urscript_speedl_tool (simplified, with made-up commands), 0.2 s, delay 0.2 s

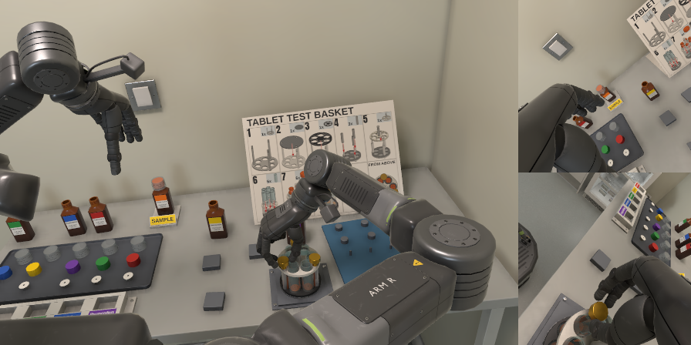R -19 612 657, -1 100 0, -100 -1 -8, 22, tips 14 28 124, 24 65 125, 6 64 125, -10 42 58, -22 41 52. L -271 314 642, 0 100 0, -2 0 -100, 96, tips 15 12 123, 21 -106 124, 4 -106 125, -13 -107 122, -28 -104 102. Base. Camera 721, -6 51 86, 99 11 0

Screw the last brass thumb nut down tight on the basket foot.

right: speedl(in_tool([-0.002, 0.000, 0.003, 0.01, -0.02, 1.10]), a=5)
right: rq_move(252)
right: set_thumb([0.006, 0.083, -0.034])
right: set_index([-0.008, -0.040, -0.015])
right: set_middle([0.000, -0.039, -0.020])
right: set_ring([0.001, 0.003, -0.019])
right: set_little([0.001, 0.002, -0.017])
left: speedl(in_tool([0.000, -0.002, 0.000, 0.00, 0.00, 0.00]), a=5)
left: rq_move(0)
left: set_thumb([0.000, 0.000, 0.000])
left: set_index([0.000, 0.000, 0.000])
left: set_middle([0.000, 0.000, 0.000])
left: set_ring([0.000, 0.000, 0.000])
left: set_little([0.000, 0.000, 0.000])
set_base([0.000, 0.000, 0.00])
